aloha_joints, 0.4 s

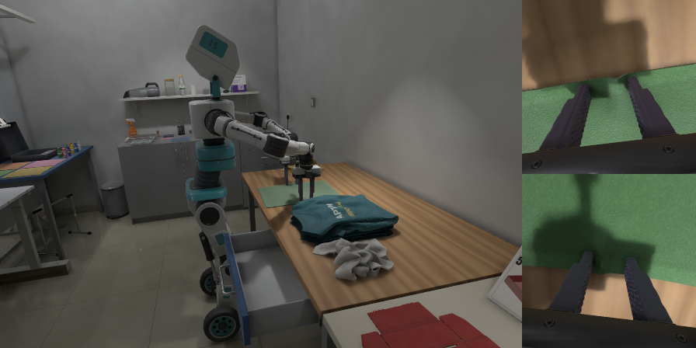R joints 68 53 -88 99 -105 78 -38, 448 -270 816, 0 0 -100, 100 -6 0, 42. L joints 80 6 -104 75 84 -73 -23, 466 -9 817, 0 0 -100, 100 -6 0, 50. Torso joints 395. Base. Camera -79 -1556 1381, 22 93 -29, 97 -24 -5
[1.404, 0.109, -1.814, 1.316, 1.474, -1.279, -0.393, 0.39, 1.191, 0.917, -1.527, 1.731, -1.838, 1.356, -0.670, 0.33, 0.395, 0.000, 0.000, 0.000]

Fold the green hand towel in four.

[1.403, 0.108, -1.815, 1.314, 1.473, -1.278, -0.393, 0.34, 1.191, 0.913, -1.530, 1.730, -1.848, 1.356, -0.664, 0.31, 0.395, 0.000, 0.000, 0.000]
